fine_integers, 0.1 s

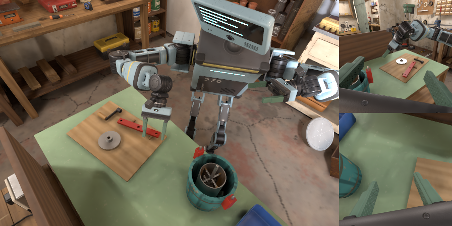R 581 -284 1043, 65 1 -76, 1 -100 0, 65. L 396 92 1193, 29 -95 -9, -93 -26 -27, 110. Base. Camera 1028 -171 1714, -65 -8 -75, -18 98 5
58100,-28381,104331,-29455,-149,-10795,6457,39555,9214,119263,13882,-13505,15543,11000,0,0,0

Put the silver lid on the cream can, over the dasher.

56617,-33183,102439,-29780,1282,-10769,6457,39557,9226,119251,13885,-13503,15542,11000,6,12,0
